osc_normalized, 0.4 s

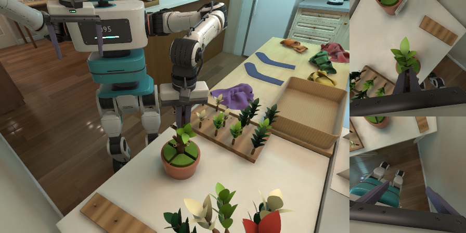R 285 -75 428, -9 -17 -98, 36 -92 12, 128. L 561 266 262, -1 -2 -100, 2 -100 2, 10. Base. Camera 999 203 694, -76 7 -65, 11 99 -2

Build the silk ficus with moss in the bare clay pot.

[0.000, 0.000, 0.000, 0.000, 0.000, 0.000, -1.00, 0.000, 0.000, 0.000, 0.000, 0.000, 0.000, 0.60, 0.000, 0.000, 0.000]
